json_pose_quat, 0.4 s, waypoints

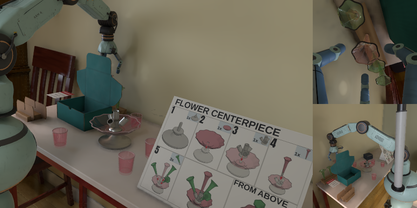R 628 187 999, 5 -1 -100, -56 83 -3, 84, tips 0 -50 147, 43 25 147, -43 25 146. Base. Camera -356 -841 1306, 77 55 -31, 61 -79 9
{"arm": {"position": [0.628, 0.187, 0.999], "rotation": [0.024, -0.291, 0.956, -0.010], "gripper": 0.084, "thumb": [0.000, -0.050, 0.147], "index": [0.043, 0.025, 0.147], "middle": [-0.043, 0.025, 0.146]}, "base": [0.000, 0.000, 0.000]}

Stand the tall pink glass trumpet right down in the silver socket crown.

{"arm": {"position": [0.628, 0.187, 0.963], "rotation": [0.026, -0.290, 0.957, -0.006], "gripper": 0.058, "thumb": [0.000, -0.035, 0.147], "index": [0.031, 0.018, 0.147], "middle": [-0.031, 0.018, 0.147]}}
